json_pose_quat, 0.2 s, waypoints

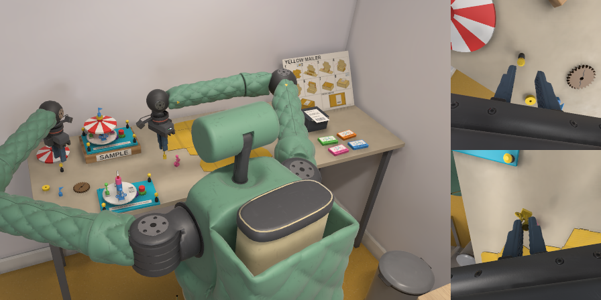R 675 -86 133, -8 -5 -100, 97 21 -9, 11. L 880 274 81, -1 0 -100, -94 -35 1, 31. Camera -625 568 1155, 65 -49 -58, -56 -83 6
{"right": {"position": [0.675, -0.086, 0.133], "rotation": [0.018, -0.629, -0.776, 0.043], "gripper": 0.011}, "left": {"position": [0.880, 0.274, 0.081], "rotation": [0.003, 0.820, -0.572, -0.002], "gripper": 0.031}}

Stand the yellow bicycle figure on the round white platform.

{"right": {"position": [0.671, -0.049, 0.134], "rotation": [0.029, -0.733, -0.677, 0.049], "gripper": 0.000}, "left": {"position": [0.888, 0.277, 0.067], "rotation": [-0.001, 0.821, -0.571, 0.000]}}
